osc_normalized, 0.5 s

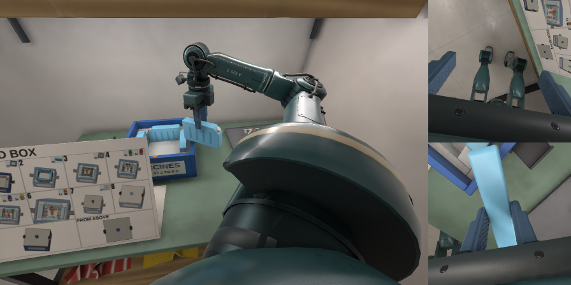R 361 -465 1025, 0 -1 -100, 8 -100 1, 30. L 469 103 1190, 0 0 -100, 0 -100 0, 110. Base. Head -59 38. Camera 74 -74 1311, 41 -68 -61, -86 -51 0

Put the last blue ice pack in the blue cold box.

[0.510, 0.388, -0.004, 0.005, 0.006, 0.560, 0.60, 0.000, 0.000, 0.000, 0.000, 0.000, 0.000, -1.00, 0.000, 0.000, 0.000, 0.000, 0.000]
